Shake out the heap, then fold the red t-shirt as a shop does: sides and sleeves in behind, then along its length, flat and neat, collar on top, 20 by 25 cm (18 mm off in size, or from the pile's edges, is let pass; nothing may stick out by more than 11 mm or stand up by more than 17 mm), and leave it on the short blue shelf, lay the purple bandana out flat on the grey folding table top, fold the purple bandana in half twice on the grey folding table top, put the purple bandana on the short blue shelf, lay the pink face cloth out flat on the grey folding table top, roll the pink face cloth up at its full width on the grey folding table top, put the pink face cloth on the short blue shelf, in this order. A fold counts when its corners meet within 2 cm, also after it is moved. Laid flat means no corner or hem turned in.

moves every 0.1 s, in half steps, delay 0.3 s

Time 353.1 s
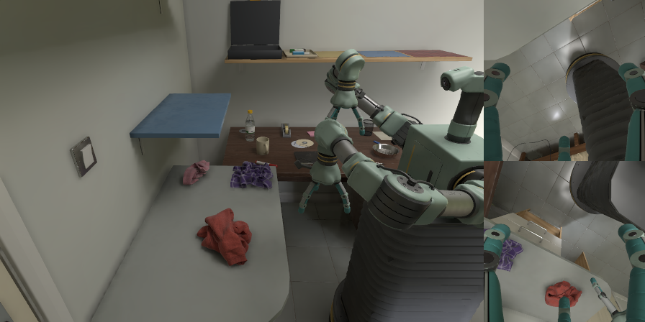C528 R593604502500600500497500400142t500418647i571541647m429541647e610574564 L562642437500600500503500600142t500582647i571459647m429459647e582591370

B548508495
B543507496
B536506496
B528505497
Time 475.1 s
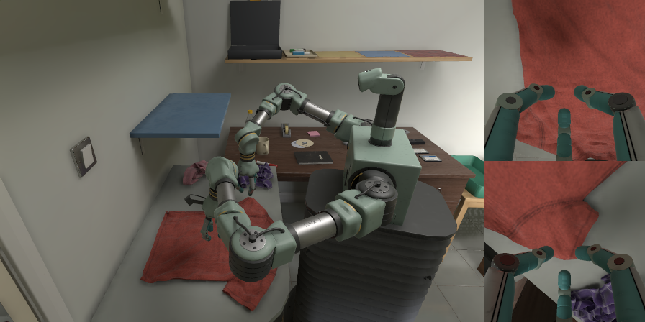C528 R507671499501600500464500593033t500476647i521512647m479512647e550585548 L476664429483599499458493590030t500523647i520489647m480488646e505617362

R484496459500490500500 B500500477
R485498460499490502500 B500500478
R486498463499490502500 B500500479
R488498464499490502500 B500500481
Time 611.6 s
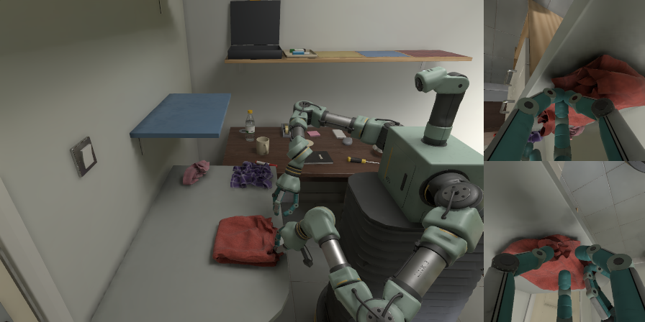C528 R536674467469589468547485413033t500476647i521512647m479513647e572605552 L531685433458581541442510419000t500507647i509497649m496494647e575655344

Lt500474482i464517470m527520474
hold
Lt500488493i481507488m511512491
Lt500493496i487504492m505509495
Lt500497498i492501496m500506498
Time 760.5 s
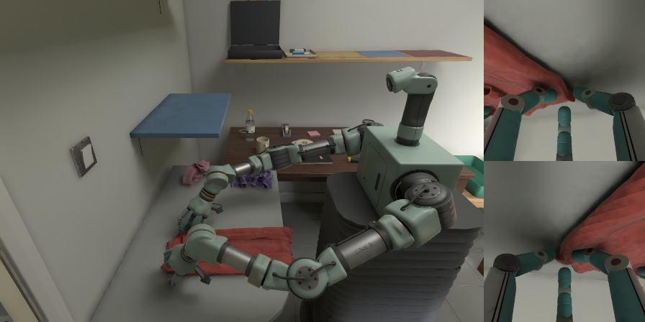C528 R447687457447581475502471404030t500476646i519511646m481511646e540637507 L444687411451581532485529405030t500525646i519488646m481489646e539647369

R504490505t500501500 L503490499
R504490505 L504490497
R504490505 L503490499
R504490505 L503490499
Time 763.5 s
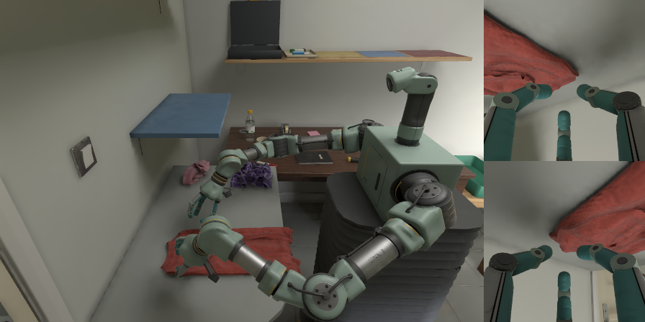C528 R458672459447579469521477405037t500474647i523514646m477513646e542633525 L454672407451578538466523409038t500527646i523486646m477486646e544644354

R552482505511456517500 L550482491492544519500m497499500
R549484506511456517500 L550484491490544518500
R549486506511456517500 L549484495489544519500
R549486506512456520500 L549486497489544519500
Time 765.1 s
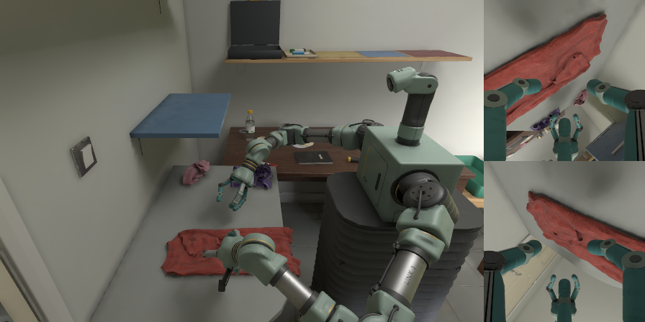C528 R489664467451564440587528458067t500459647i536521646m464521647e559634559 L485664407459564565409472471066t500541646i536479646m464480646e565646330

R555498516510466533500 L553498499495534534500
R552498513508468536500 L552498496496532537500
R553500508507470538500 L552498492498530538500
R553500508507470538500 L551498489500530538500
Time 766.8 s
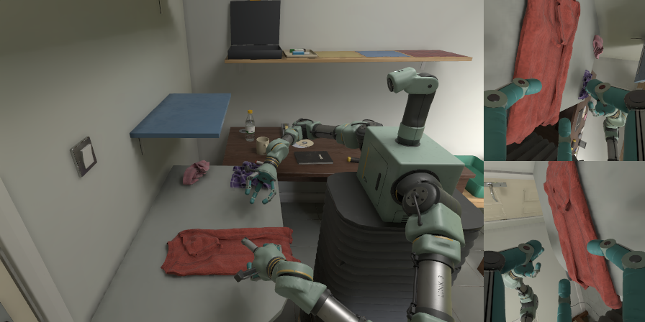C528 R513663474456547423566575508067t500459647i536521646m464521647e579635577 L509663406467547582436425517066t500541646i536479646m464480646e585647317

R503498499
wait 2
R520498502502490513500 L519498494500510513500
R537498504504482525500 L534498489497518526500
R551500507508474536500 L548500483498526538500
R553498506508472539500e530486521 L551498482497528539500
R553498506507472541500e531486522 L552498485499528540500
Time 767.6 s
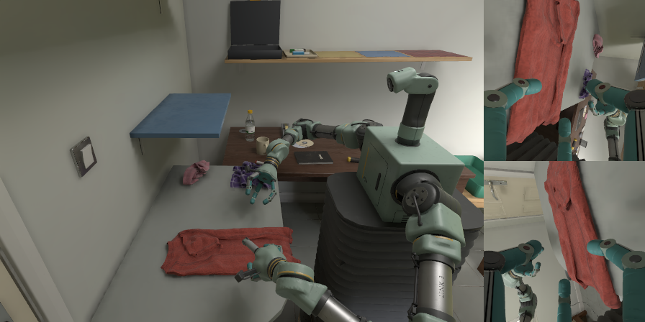C528 R513663473456547423565576509067t500459647i536521646m464521647e579635577 L509663405467547582437424518066t500541646i536479646m464480646e585647317

R551500507506474540500e532486520 L549498486499526540500e542506489
R551502507505478541500e533494518 L548502487499524543500
R551502507504480543500e537498520 L548502487501520544500
R551502507505482546500e534498516 L550504488500520546500
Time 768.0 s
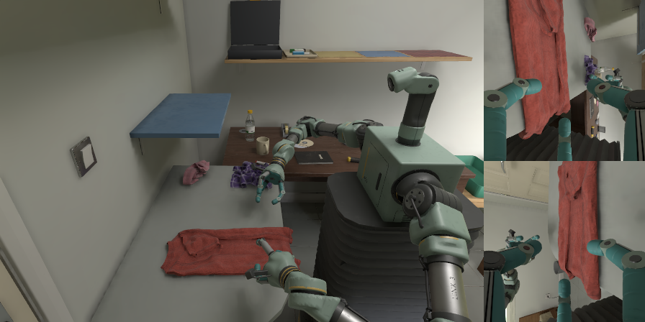C528 R523663475459540418541588523067t500459647i536521646m464521647e585633581 L518663402470540587462412528066t500541646i536479646m464480646e593646313

R549504506504482543500e530492516 L548504487501518544500
R543504505504484539500 L542504489501516539500
R537504504503486531500 L535504490502512533500
R529504502503490529500e494464506 L529504493501512528500
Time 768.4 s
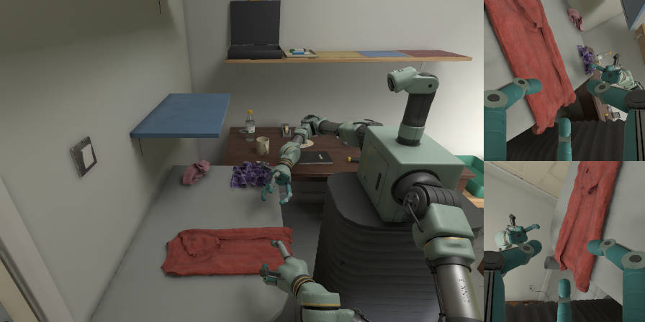C528 R531664476460533414515594529067t500459647i536521646m464521647e591633584 L526664400472533590489406531066t500541646i536479646m464480646e602647311

R530506503503490529500e485450503 L529506493501512528500
R535506503502486533500e486452501 L534506491500514534500
R542510502504484539500e491470500 L539510492501516539500
R545510502504482543500e503490504 L541510493501518544500
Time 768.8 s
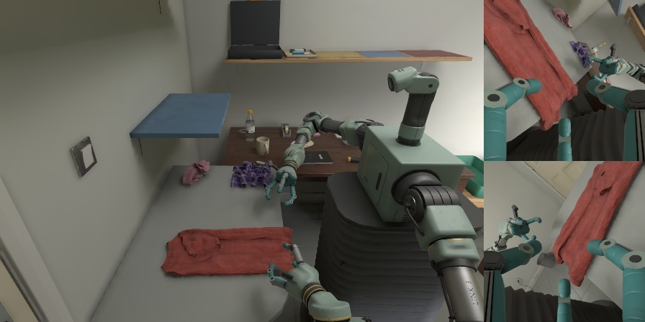C528 R536665477461528412497595531067t500459647i536521646m464521647e595630586 L531665398473527592508405530066t500541646i536479646m464480646e609650311

R543514501505484546500 L540514494502516547500
R541518500504486548500 L540518497502514547500
R541526500504488548500 L540526497504510548500
R539532499502490547500 L540532497504510548500
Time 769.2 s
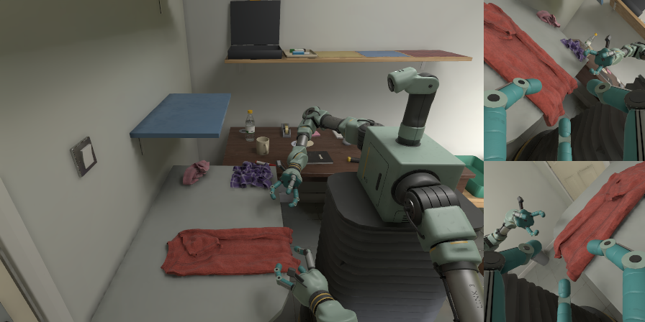C528 R543666477463520409471590532067t500459647i536521646m464521647e594624587 L538666397476520595533410527066t500541646i536479646m464480646e615655312

R537538500502492547500 L538538498504508548500
R531544497502492547500 L532542499504508548500
R523552495502492547500 L523550504504508548500
R515566490502494547500 L514566508505508546500
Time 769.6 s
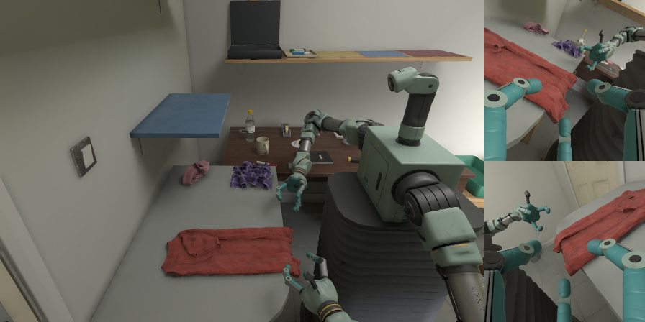C528 R549670477465513407448579531067t500459647i536521646m464521647e596628587 L543670396478513597555420523066t500541646i536479646m464480646e623663317

R504576484501496539500 L505576516503506540500
R495574479502498530500 L497574521502504533500e495572568
R493556480500498521500 L496556520502502522500e498580583
R496532486 L497532514e499562568
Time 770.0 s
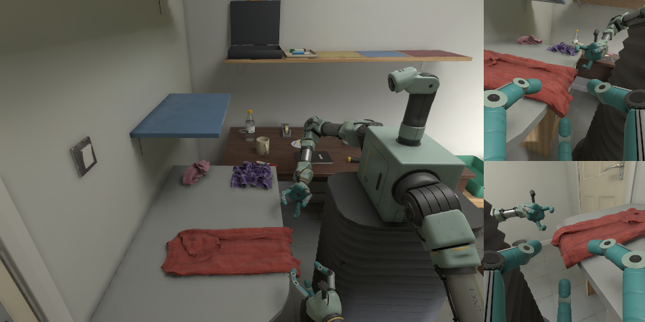C528 R553680476467504406425559529067t500459647i536521646m464521647e596636585 L548680397480503598578440518066t500541646i536479646m464480646e628672324

Le500532538
R501500498
hold
hold
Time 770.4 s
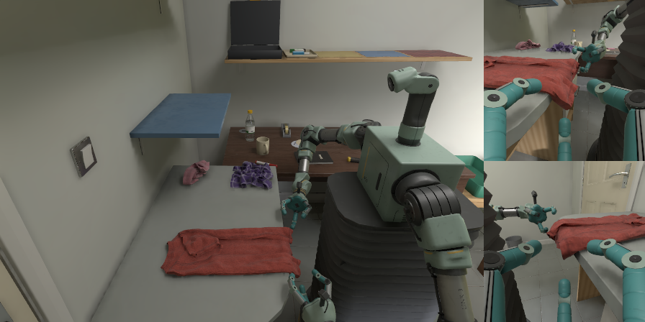C528 R552689473468500405418550528067t500459647i536521646m464521647e592646580 L547689400481499598585450516066t500541646i536479646m464480646e628684336

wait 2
Rt500492500i506504500m493504500 Lt500508500i507496500m493496500
Rt500484500i514508500m486508500 Lt500517500i514492500m486491500
Rt500483500i515509500m485508500 Lt500517500i515491500m485491500
Lt500511500i510494500m490494500
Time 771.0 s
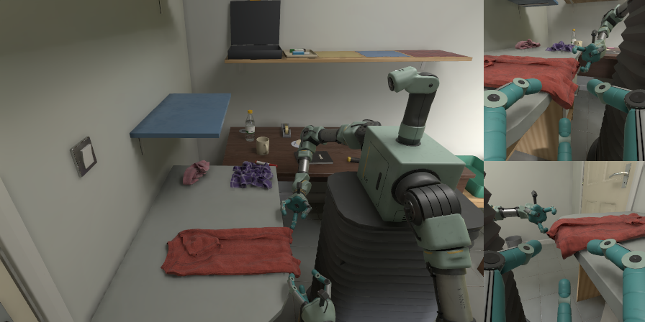C528 R552689473467500405418550528067t500458647i536521646m464521647e591646580 L547689400481500598585450516067t500541646i536479646m464480646e628685337

Rm495503500
hold
hold
hold
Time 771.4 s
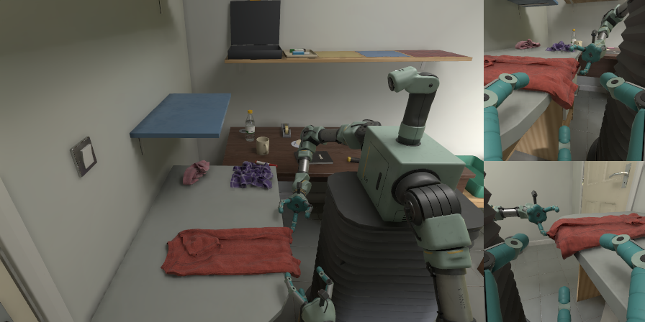C528 R552689473467500405418550528101t500441647i551529646m449529647e591646580 L547689400481500598585450516102t500559646i551471647m449471646e628685337

R500498500 L500498500
R496500498500502500500 L497500501498498499500
R494504494 L494504503499496497500
R489508492500506500500 L490506506500494496500
R488508489500506500500 L488508509501494494500
R487508486500508500500 L486506513501494494500
R486504483 L487504516501494494500
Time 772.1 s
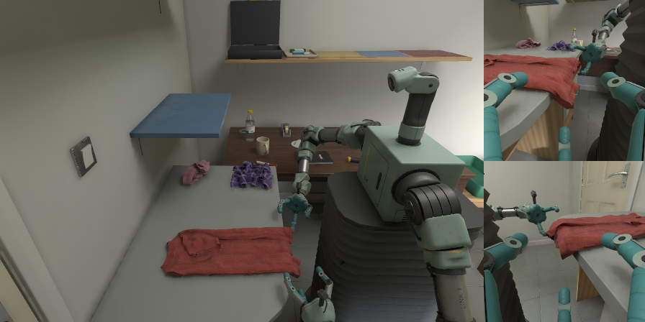C528 R551690473467500406418550529103t500440647i552530646m448530647e591646580 L546690400480500598584449517103t500560646i552470647m449470646e628685337

R487504482500504500500 L489502517
R486500479 L491502520
R489500478 L493500521
R490500476 L494500524
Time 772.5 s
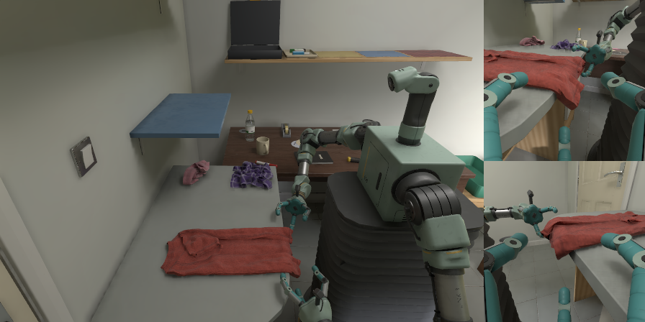C528 R549692470463500407420550532103t500440647i552530646m448530647e591650578 L544691402477500597582446520103t500560646i552470647m449470646e627687339

R492498477 L495498522
R494498478 L498498524
R498498478 L501498523
R499498477 L503498524
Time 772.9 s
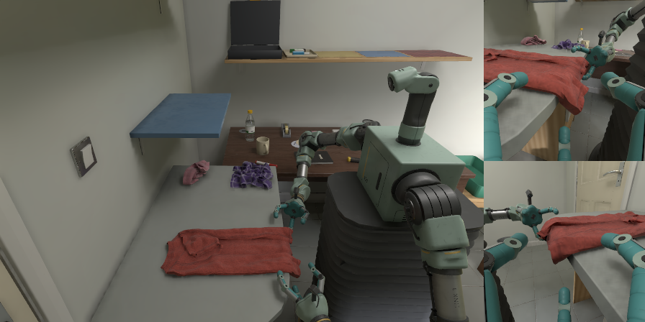C528 R546692467463500407420550532103t500440647i552530646m448530647e589652576 L542692405476500597581445520103t500560646i552470647m449470646e626688341

R500498475e487512486 L503498524
R500498475 L503498524
R500498475 L501498523
R501498478 L503498524
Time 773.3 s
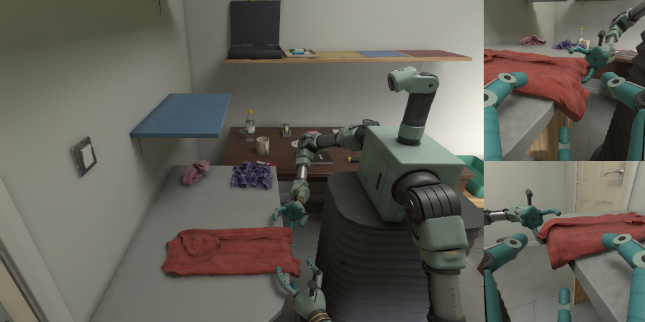C528 R545692463463500407420550532103t500440647i552530646m448530647e587654574 L542692409476500597581445520103t500560646i552470647m449470646e626690343

R502498476 L504496525
R501496478 L504496525
R502496480 L503498520
R500498487 L502498513
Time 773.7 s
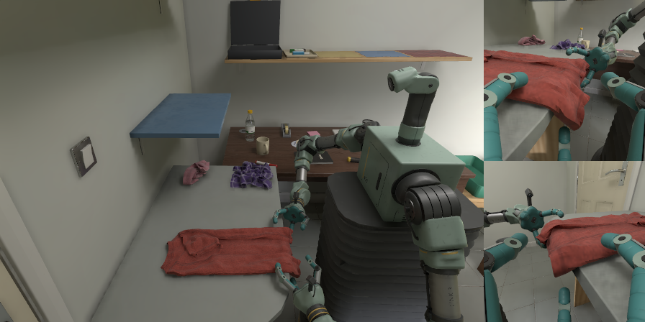C528 R545692459463500407420550532103t500440647i552530646m448530647e586657571 L542692413476500597581445520103t500560646i552470647m449470646e626691345

hold
hold
hold
R502496501501500503500t500506500i497498500m502499500 L502498501499500506500t500493500i497501500m503502500
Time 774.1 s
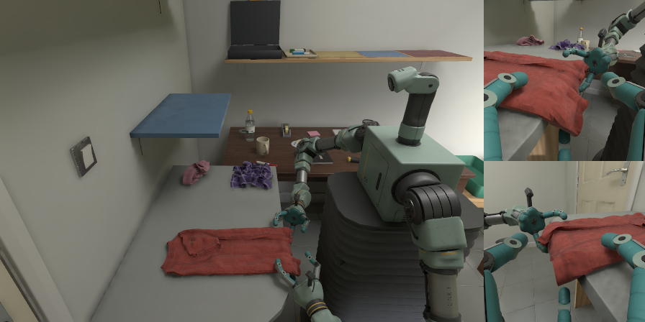C528 R545692456463500407420550532103t500440647i552530646m448530647e585659570 L542692417476500597581445520103t500560646i552470647m449470646e626692347

R502496501501500507500t500508500i495497500m504498500 L502498501498500512500t500492500i496502500m505503500
R502496501502500508500t500506500 L502498501497500519500t500494500
R503496499502500508500t500502500i495497500m504498500 L502498501497500519500t500499500i496503500m505503500
Ri495497500m504498500 Li496503500m505503500
Ri495497500m504498500 Lt500499500i496503500m505503500
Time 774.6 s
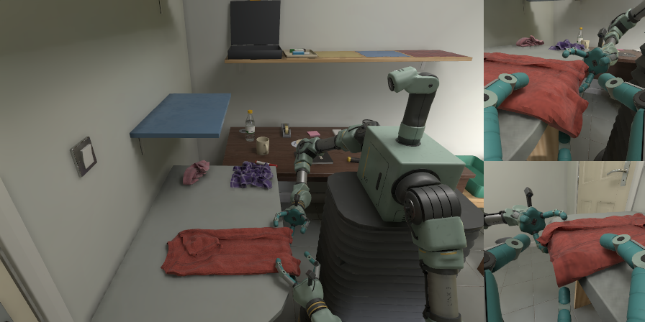C528 R545692455463500407419550533100t500443647i551529646m449529647e585659569 L542692417476500597582447521099t500556646i550471647m450471646e626692347

R502496501501500503500t500501500i495497500m504497500 Li496502500m505502500
Rt500503500i495497500m504497500 L502496501t500495500i496502500m504502500
Rt500504500i496497500m504497500 Lt500495500i496502500m504502500
Rt500505500i496498500m504498500 Lt500495500i496502500m504503500
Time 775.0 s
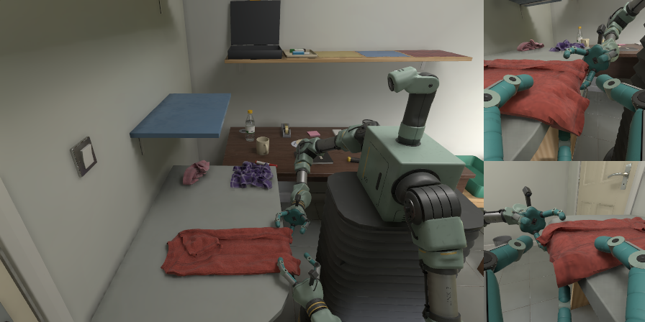C528 R545692455463500407418546533088t500447647i544525646m455527647e585660569 L542692418476500597587455521087t500553646i545474647m457475646e626693347

R501496498t500505500i496498500m504498500 L501496498t500495500i496502500m504503500
Rt500505500i496498500m504498500 L501494498t500495500i496502500m504503500
Rt500505500i496498500m504497500 Lt500495500i496503500m504502500
R503496499t500505500i496498500m504497500 Lt500495500i496503500m504502500
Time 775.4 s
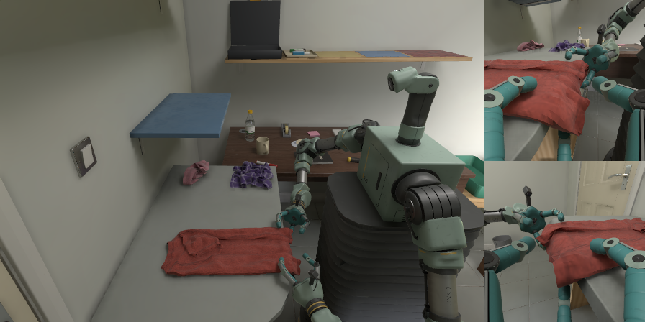C528 R545692455463500407417545533078t500451647i539522646m459524647e585659570 L542692418476500597587455521077t500548646i541477647m461477646e626693347

Rt500505500i496498500m505497500 L502496501t500495500i496503500m504502500
R502494501t500505500i496498500m505498500 Lt500495500i495502500m504502500
Rt500505500i496498500m505498500 L504496500t500495500i495502500m504502500
Rt500505500i496498500m505497500 L504496500t500495500i495502500m504502500
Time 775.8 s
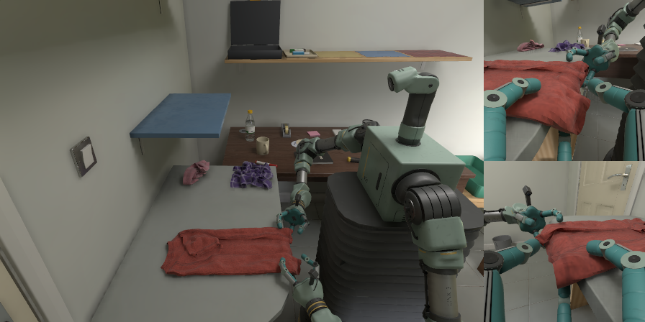C528 R545691455463500407417545533068t500456647i535520646m463521647e585659569 L542691417476500597587455521068t500542646i537479647m465480647e626692347

R503496499498500499500t500505500i496497500m505497500 L504496500t500495500i495503500m504502500
R503496499499500497500t500505500i496497500m505497500 L504494500501500498500t500495500i495503500m504502500
R503496499t500505500i496498500m505497500 Lt500495500i495503500m504502500
R503496499499500497500t500505500i496498500m505497500 L505496498500500496500t500495500i495503500m504502500
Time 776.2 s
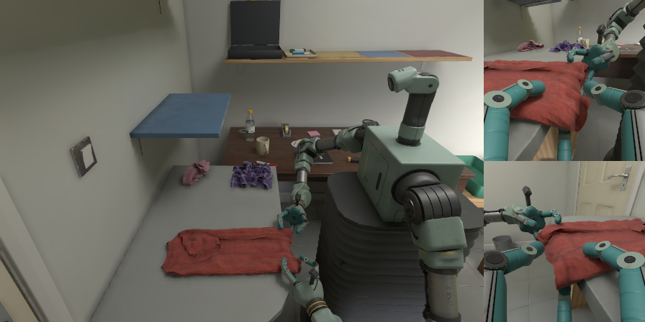C528 R545691455463500407417545533055t500463647i530518646m469518647e585659570 L543691418476500597587455521055t500535646i531482647m469483647e626692347

R502494501499500497500t500505500i496498500m505497500 L505496498t500495500i495503500m504502500
R502494501497500496500t500505500i496498500m505497500 L507496499500500496500t500495500i495503500m504502500
Rt500505500i496498500m505497500 Lt500495500i495503500m504502500
R503498499497500496500t500505500i496498500m505497500 L506498501502500496500t500495500i495503500m504502500
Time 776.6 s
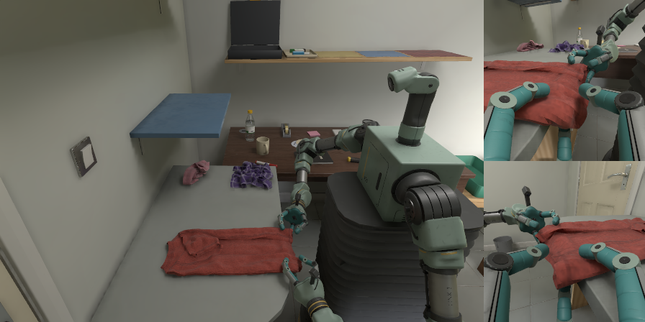C528 R545691455463500407418546533043t500470647i525515646m475515647e585659570 L543691418476500597586454521043t500529646i525485647m474485647e626692347

Rt500505500i496498500m505497500 L505498498t500495500i495503500m504503500
R503498499499500497500t500505500i496497500m505497499 L507498499502500496500t500495500i495503500m505503500
Rt500505500i496497500m505497499 Lt500495500i495503500m505503500
Rt500505500i496497500m505497500 Lt500495500i495503500m505503500
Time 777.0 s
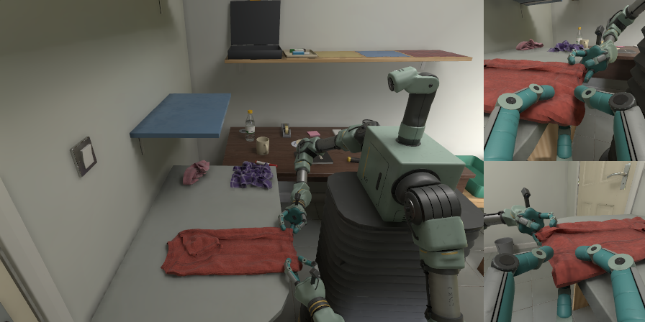C528 R545690455463500407419548532032t500475647i521513646m480512647e585659570 L544691417476500597585452521032t500523646i520488647m478487647e627692346

Rt500505500i496498500m504498500 L504496500t500495500i495503500m505503500
Rt500505500i496498500m504498500 Lt500495500i495503499m505503499
Rt500505500i496498500m505497500 L504498500t500495500i494503499m505503499
Rt500505500i495497500m505497500 Lt500495500i495503500m505503500
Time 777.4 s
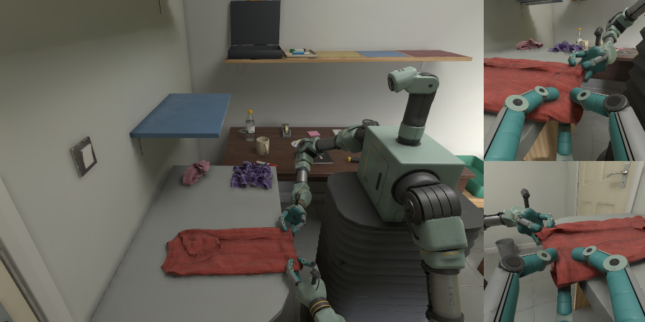C528 R545690455463500407419549532019t500482647i516509647m486508647e585659570 L544691417476500597584450521018t500516646i514492647m483491647e628692346

Rt500505500i495497500m505497500 Lt500495500i495503500
Rt500506499i495497499m506496499 Lt500494499i494504499m506503499
Rt500507499i494497499m507496498 Lt500493499i493504498m507504498
Rt500503499i494496499m503497498 Lt500493499i492504498m504502498
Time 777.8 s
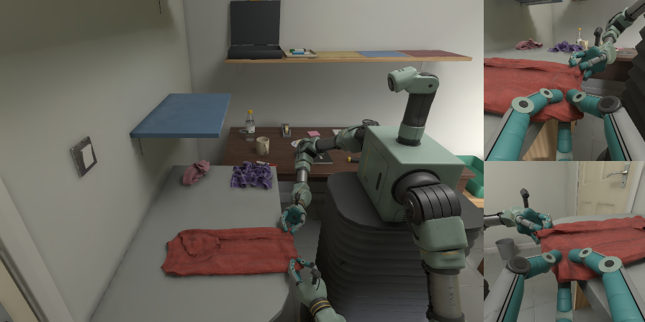C528 R545690455463500407419549532009t500488647i512507647m490506647e585659570 L545691417476500597584450521008t500511647i509495647m487493647e628692346

R503498499i493496499 Lt500493497i490505495m510506495
Rt500505498i495497498m506495497 Lt500484490i478513485m523514486
Rt500515493i485492490m518489490 Lt500476483i469518473m533520475
Rt500523487i475486480m528484480 Lt500474482i466518470m535521472
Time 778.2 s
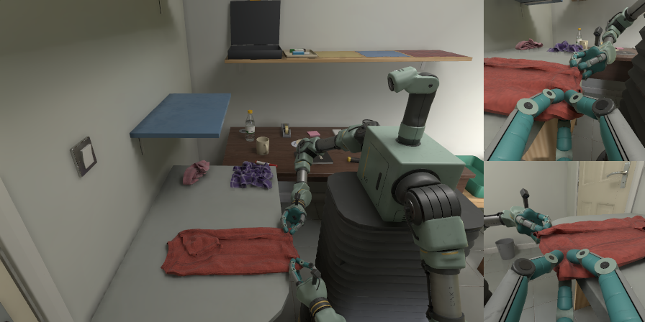C528 R545690455463500407419549532006t500490648i510506648m491506649e585659570 L545691417476500597584450521005t500508648i508496649m488493649e628692346

Rt500528481i468482472m534480470
hold
Rt500527482m533480471
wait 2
R502488501498502492500 L503486499501500494500
R500476500497502485500 L503474499500500487500
R497458501494502474500 L498456499502498476500
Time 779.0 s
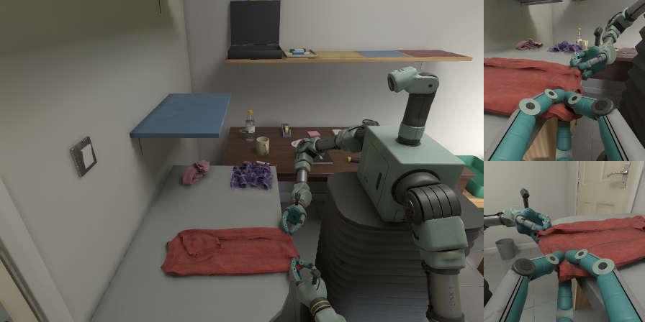C528 R545690455463500407419549532003t500492647i509505648m492506648e585659570 L545691417476500597584450521002t500506647i507498648m489493648e628692346

R496446500493502467500 L496446500502498467500e486492483
R490438501492504461500e501478514 L491436500505496462500
R487434500490504460500 L487434500504496459500
R480432498490504460500 L480434498504496459500
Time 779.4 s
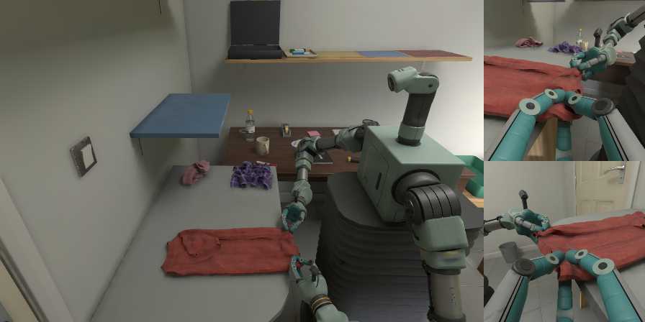C528 R545687455462501408425558532003t500492647i509505648m492506648e586658571 L545686417476501597579443521002t500506647i507498648m489493648e628691345

R476434498488504459500 L475436500505496457500
R471436498488504459500 L470438500507496458500
R469440499488504459500 L468438501507494458500
R464440499490504460500 L463440500507494458500
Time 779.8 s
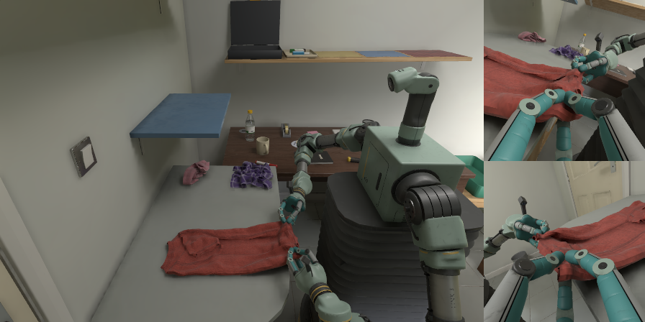C528 R542676455460505408441575530003t500492647i509505648m492506648e586654573 L542676417474505596563425521001t500506647i507498648m489492648e624689341

R460442499490506460500 L459442500507494458500
R454444497490506460500 L454446500507494458500
R451448498488506459500 L451448498506494460500
R446452498488506459500 L448452499506492460500
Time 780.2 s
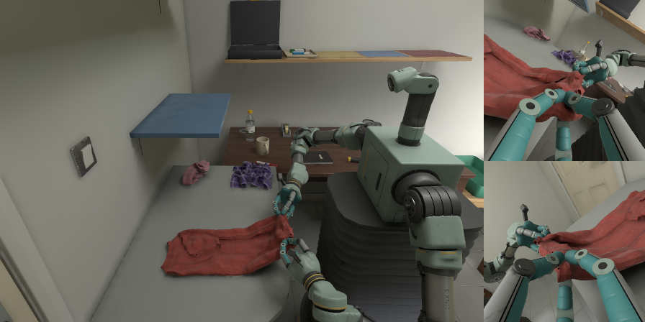C528 R536666455460508409461589525003t500492647i509505648m492506648e581646574 L536666417473509596542412520001t500506647i507498648m490492648e615686338

R443456501488508459500 L445454500506492460500
R441458500490508460500 L441458500507492458500t500475483e425478504
R438462500490508460500 L438462500507492458500e423476508
R435464499490508460500 L436464501507492458500e424476511
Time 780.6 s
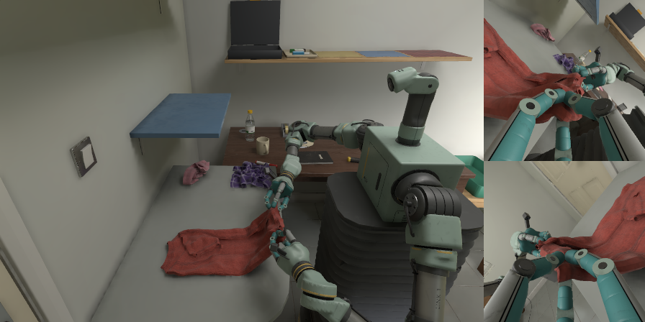C528 R527658455459512409484597520003t500492647i509504648m492506648e574636573 L527658417472512595519404518001t500506647i507499648m490491648e603682336

R432468499488510459500 L434468500506490460500e425474512
R432472499488510459500 L432472499506490460500e428472515
R432476499487510461500 L432476499506490460500
R430480498489510462500 L429480500506490460500
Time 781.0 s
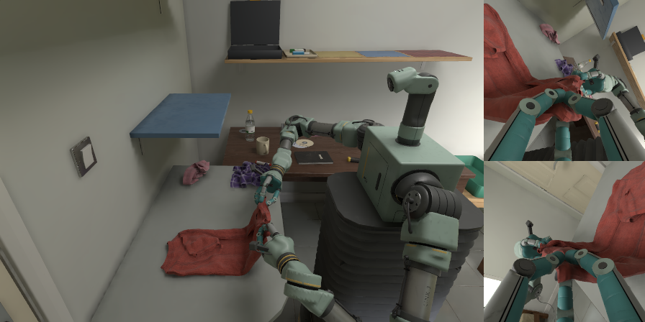C528 R516652455458516411508599514003t500492647i509504648m492506648e569628571 L516652417472515595495401514001t500506647i507499648m491491648e591678337

R428484497489510462500 L429484500506490460500
R428488499492512461500 L428490499506488460500
R428494499492512461500 L429494500504488459500
R428496499494514460500 L429496500501486460500
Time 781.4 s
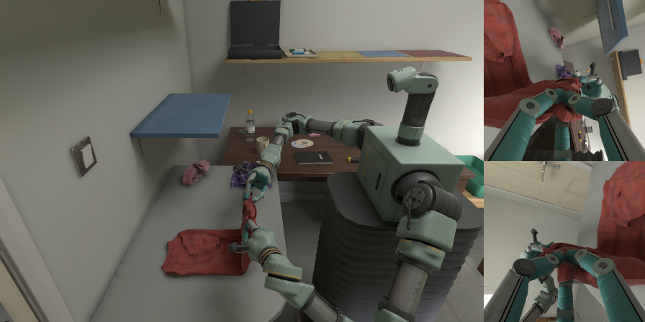C528 R504649455457519412532595505003t500492647i509504648m493507648e564623567 L504649417470519594471405510001t500506647i507499648m491490648e579674339

R428500497494514460500 L431498501500486462500
R430502498494514460500 L431502501500486462500
R432508499494514460500 L431508501500486462500
R434512500494516460500 L433512502499484461500
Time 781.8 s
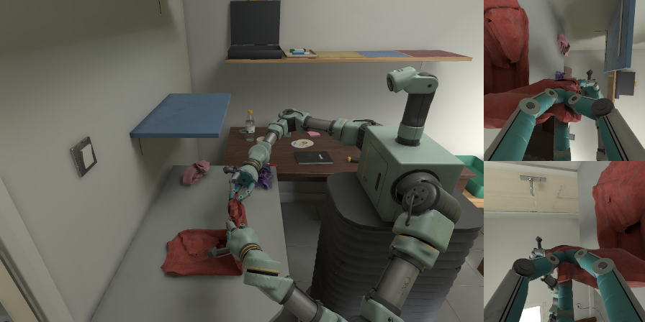C528 R491649454457525413553585498003t500492647i509504648m493507648e558617561 L491648417469524592448415505001t500506647i507499648m492490648e569668342

R434516500496516461500 L436516501499484461500
R436520500495518463500 L438520500499482461500
R439522499495518463500 L438522500500482462500e454474539
R442526498495520463500 L443526501500480463500
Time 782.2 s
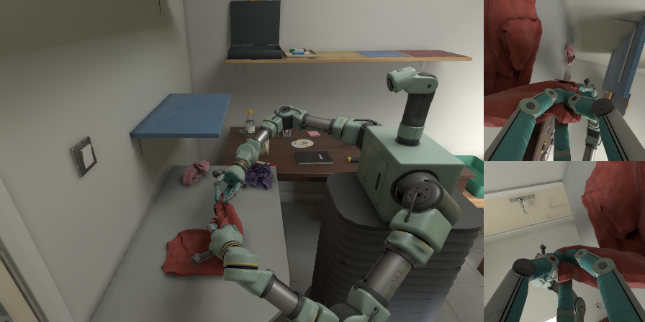C528 R479651454456532416570570490003t500492647i509504648m493507648e553610554 L479650417468532589430429500001t500506647i507499648m492490648e560662346

R444528499495520463500 L444530502500480463500
R448532499495520463500 L449532502500480463500
R450534500495520463500 L452534501501480464500
R454538500495522463500 L456538501501478464500
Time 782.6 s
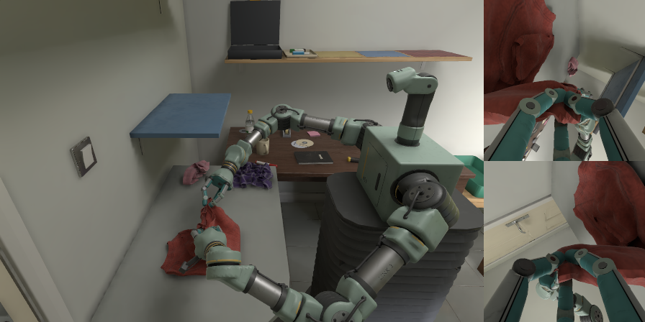C528 R470655454456538419581555482003t500492647i509504648m493507648e547607544 L470654417468538587417444493001t500506647i507499648m492489648e553658351

R457540499494522465500 L459542500501478464500
R464544499494522465500 L462544502501478464500
R466546500494522465500 L465546501500478463500
R472548501496524466500 L471546503499476465500
